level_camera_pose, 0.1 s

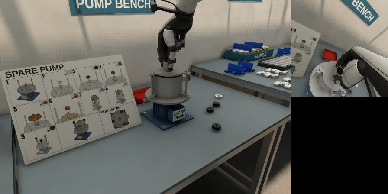R 87 187 744, 1 100 0, -23 0 97, 31, tips 22 39 176, 33 91 178, 8 92 178, -14 58 83, -30 58 75. Base. Camera 426, -1 41 91, 100 1 0
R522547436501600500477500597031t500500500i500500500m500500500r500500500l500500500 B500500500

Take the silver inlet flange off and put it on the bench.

R522542436501600500477500597016t502523493i499490497m500489496r499501497l500500499
